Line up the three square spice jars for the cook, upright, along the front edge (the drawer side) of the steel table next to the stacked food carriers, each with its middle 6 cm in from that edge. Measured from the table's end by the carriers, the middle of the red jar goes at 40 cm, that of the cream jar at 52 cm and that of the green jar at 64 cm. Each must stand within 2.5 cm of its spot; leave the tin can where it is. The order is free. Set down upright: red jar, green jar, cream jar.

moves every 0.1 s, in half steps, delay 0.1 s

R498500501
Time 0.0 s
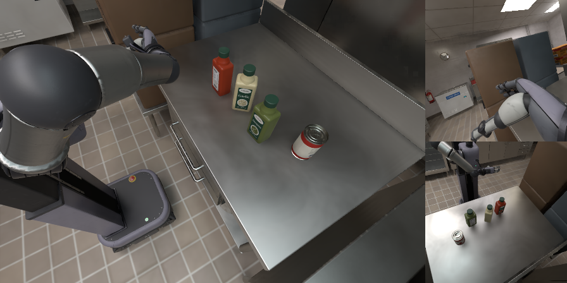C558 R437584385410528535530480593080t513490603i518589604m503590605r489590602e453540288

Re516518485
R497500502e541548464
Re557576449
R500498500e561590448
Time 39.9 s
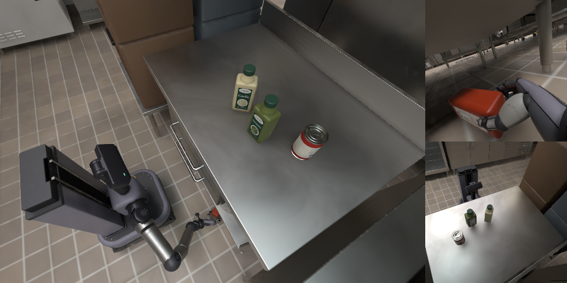C558 R510859314544540581588499452053t513507604i518573605m503573605r490572602e452791244

R473500405500496500500
R473500405500494500500
R470500405
R470500407498496501500
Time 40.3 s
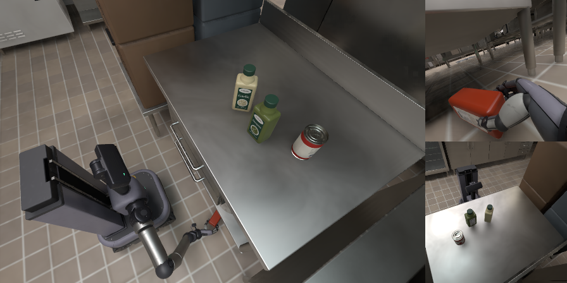C558 R506859299542540582589500455053t513507604i518573605m503573605r490572602e445785237

R465500411
R466500418500498500500
R469500433
R475500451
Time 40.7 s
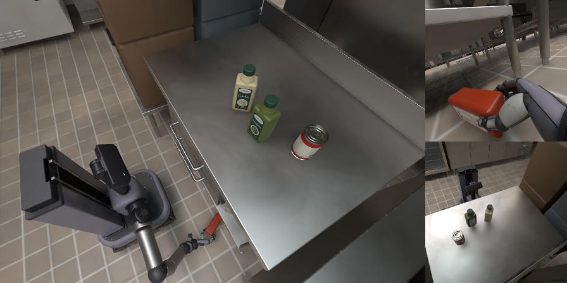C558 R500859285540540582590500456053t513507604i518573605m503573605r490572602e438780233

R484500472
hold
hold
hold
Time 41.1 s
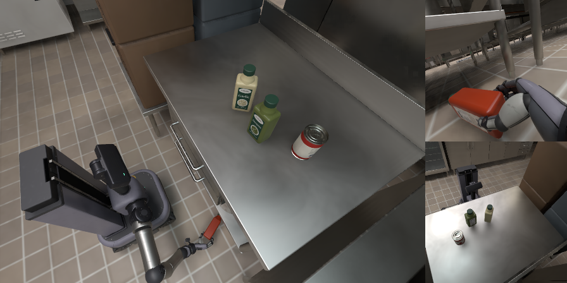C558 R497859280540540583590500456053t513507604i518573605m503573605r490572602e436778232

Rt501524496i499484498m500494499r500496500
Rt500508500i499494500m500498500r500499500
Rt500499500i500501500m500501500r500501500
R502498499t500498500i500502500m500502500r500502500
Rt500497500i500503500m500503500r500503500
Rt500496500i500504500m500504500r500505500
Rt500487499i500511500m500511500r500512500
Rt500485498m500513500r500515500
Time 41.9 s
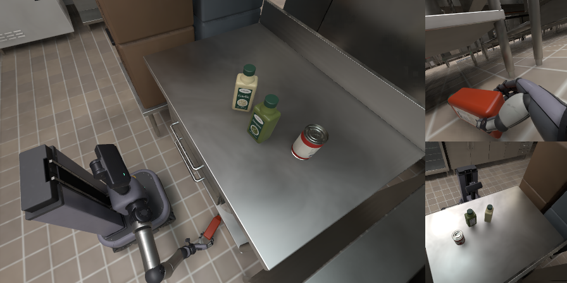C558 R497859280540540582590500456062t513502604i518578606m503577605r490577602e436778231

Ri500508499
Rt500495499i499504499
hold
Rm500501500r499500500
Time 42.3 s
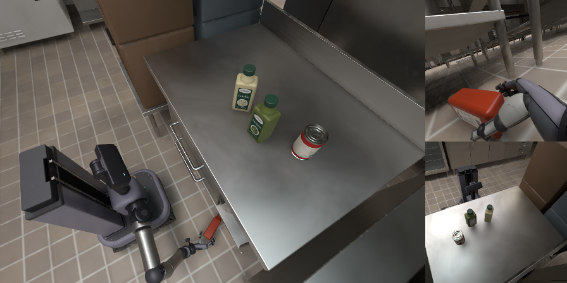C558 R497859280540540582590500456080t513489603i517588605m503589605r489590602e436778231

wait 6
R500498500498500501500
R500492500494500502500
R500486500489502506500
R500476500482504509500e476468491
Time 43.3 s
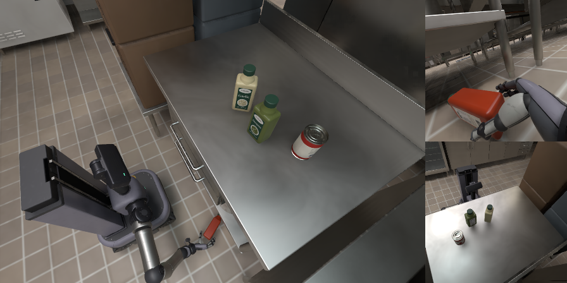C558 R497859280540542581590500456080t513489603i517588605m503590605r489590602e434777231

R501468502472506513500e470458490
R502464506466508518500
R504462512461508522500
R505464516460506523500
